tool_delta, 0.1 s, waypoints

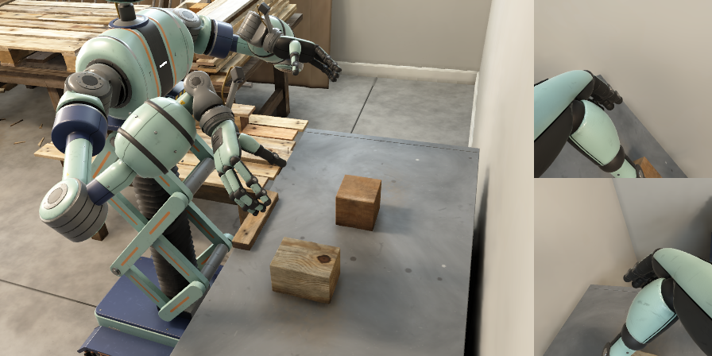R -31 523 732, 74 64 -20, -28 2 -96, 96, tips 15 -12 123, 21 106 124, 4 106 125, -13 107 122. L 82 516 1176, 31 34 -89, -89 -22 -39, 96, tips 15 12 123, 21 -106 124, 4 -106 125, -13 -107 122. Camera 788, -4 58 82, 100 8 0

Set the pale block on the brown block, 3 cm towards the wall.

R467494543500498500500 L500501500
